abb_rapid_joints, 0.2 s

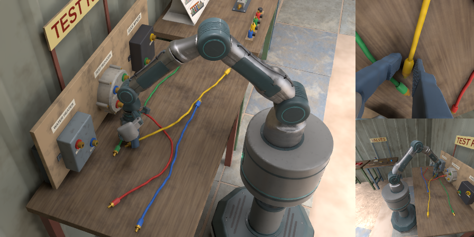R joints -18 42 93 15 47 -38, 579 227 17, -7 17 -98, -71 68 17, 29. Torso joints 130. Base. Camera 58 1132 1259, 24 -64 -73, -94 -34 0
MoveAbsJ [-18.1,41.5,93.2,14.5,47.0,-38.0], vmax, fine, tool0;
g_MoveTo 28.8;
Set_torso [130.4];
Set_base [0.0,0.0,0.0];

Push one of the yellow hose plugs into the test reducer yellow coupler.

MoveAbsJ [-18.1,41.5,93.1,14.5,47.0,-38.0], vmax, fine, tool0;
g_MoveTo 0.0;
Set_base [0.1,0.0,0.0];
